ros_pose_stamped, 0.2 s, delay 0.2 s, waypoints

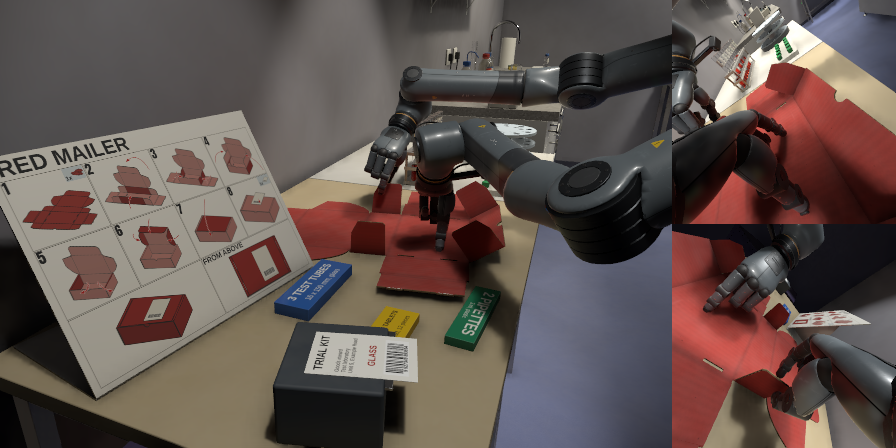R 721 -189 64, 25 19 -95, -1 98 19, 10, tips 17 28 123, 25 64 124, 6 44 74, -13 40 66. L 559 -74 18, -1 3 -100, -25 97 3, 62, tips 17 6 124, 28 -100 125, 6 -44 75, -13 -40 67. Base. Camera 355 867 404, 39 -85 -36, -91 -41 -1
right_pose: {position: {x: 0.7214, y: -0.1892, z: 0.0635}, orientation: {x: 0.008, y: 0.988, z: 0.095, w: 0.124}}
right_gripper: {position: 0.0095}
right_thumb: {thumb_x: 0.0170, thumb_y: 0.0280, thumb_z: 0.1228}
right_index: {index_x: 0.0251, index_y: 0.0641, index_z: 0.1241}
right_middle: {middle_x: 0.0056, middle_y: 0.0439, middle_z: 0.0742}
right_ring: {ring_x: -0.0131, ring_y: 0.0403, ring_z: 0.0663}
left_pose: {position: {x: 0.5590, y: -0.0738, z: 0.0181}, orientation: {x: 0.126, y: -0.992, z: -0.015, w: 0.004}}
left_gripper: {position: 0.0620}
left_thumb: {thumb_x: 0.0170, thumb_y: 0.0061, thumb_z: 0.1239}
left_index: {index_x: 0.0285, index_y: -0.1005, index_z: 0.1250}
left_middle: {middle_x: 0.0056, middle_y: -0.0443, middle_z: 0.0751}
left_ring: {ring_x: -0.0131, ring_y: -0.0402, ring_z: 0.0672}
base: {forward: 0.0000, left: 0.0000, turn_left: 0.000}

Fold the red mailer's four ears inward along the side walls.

right_pose: {position: {x: 0.7248, y: -0.1905, z: 0.0599}, orientation: {x: 0.006, y: 0.988, z: 0.093, w: 0.123}}
right_gripper: {position: 0.0042}
right_thumb: {thumb_x: 0.0169, thumb_y: 0.0321, thumb_z: 0.1239}
right_index: {index_x: 0.0250, index_y: 0.0602, index_z: 0.1254}
right_middle: {middle_x: 0.0056, middle_y: 0.0439, middle_z: 0.0755}
right_ring: {ring_x: -0.0131, ring_y: 0.0403, ring_z: 0.0677}
left_pose: {position: {x: 0.5589, y: -0.0734, z: 0.0087}, orientation: {x: 0.125, y: -0.992, z: -0.026, w: 0.004}}
left_gripper: {position: 0.0605}
left_thumb: {thumb_x: 0.0170, thumb_y: 0.0057, thumb_z: 0.1237}
left_index: {index_x: 0.0285, index_y: -0.0974, index_z: 0.1249}
left_middle: {middle_x: 0.0056, middle_y: -0.0434, middle_z: 0.0752}
left_ring: {ring_x: -0.0131, ring_y: -0.0394, ring_z: 0.0667}
base: {forward: 0.0000, left: 0.0000, turn_left: -0.001}
